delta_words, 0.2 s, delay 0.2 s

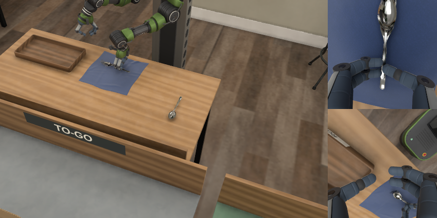R -407 1235 1743, 0 100 0, 90 0 44, 22, tips 0 -20 129, 12 19 130, -12 19 130. L -204 1336 1569, -15 98 -12, 42 17 89, 0, tips 0 8 129, 12 -8 131, -12 -8 131. Base. Camera 1347, 3 73 68, 100 -4 0

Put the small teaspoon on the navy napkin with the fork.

R right 0 close 1t500500499i500500500m500500500 L right 0 tipaway 0 open 27t500514501i500486500m500487500 B500500500
